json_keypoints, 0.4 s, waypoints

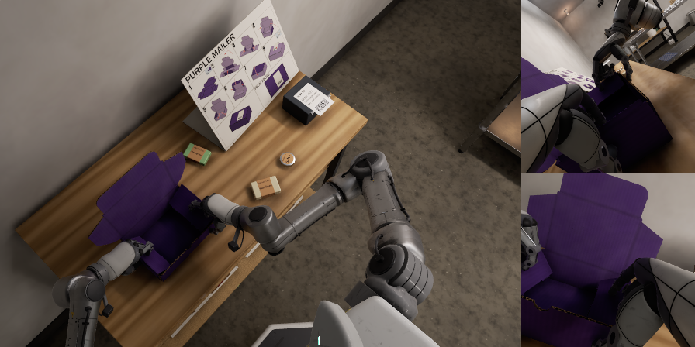R 570 -114 64, 32 32 -89, 95 -8 31, 46, tips 12 9 133, 16 95 134, 7 47 80, -11 44 71. L 616 74 51, 2 -36 -93, -2 93 -36, 12, tips 16 -31 122, 18 -69 123, 7 -48 69, -11 -44 68. Base. Camera 170 115 1303, 27 -33 -90, -74 -67 2
{"right": {"points": [531.7, -153.0, 171.0, 539.2, -111.6, 53.9, 601.7, -116.8, 74.6], "thumb": [11.9, 9.2, 132.7], "index": [16.4, 95.5, 134.2], "middle": [6.9, 47.3, 80.2], "ring": [-11.1, 43.7, 70.8]}, "left": {"points": [613.8, 116.8, 163.4, 616.2, 88.5, 45.7, 616.7, 58.8, 57.2], "thumb": [16.5, -30.9, 121.7], "index": [18.1, -69.5, 122.6], "middle": [6.9, -48.4, 69.3], "ring": [-10.9, -44.0, 67.6]}, "base": [0.0, 0.0, 0.000]}

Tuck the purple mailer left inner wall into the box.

{"right": {"points": [533.4, -155.1, 164.6, 540.5, -112.7, 47.9, 603.0, -118.5, 68.2], "thumb": [11.9, 9.1, 132.1], "index": [15.3, 94.7, 134.1], "middle": [6.9, 47.2, 79.9], "ring": [-10.5, 42.8, 73.4]}, "left": {"points": [616.0, 88.3, 148.6, 616.1, 90.2, 27.4, 616.8, 57.1, 31.5], "thumb": [16.0, -30.4, 121.7], "index": [18.1, -72.0, 123.6], "middle": [7.0, -47.3, 80.6], "ring": [-10.9, -42.9, 71.3]}, "base": [0.0, 0.2, 0.000]}
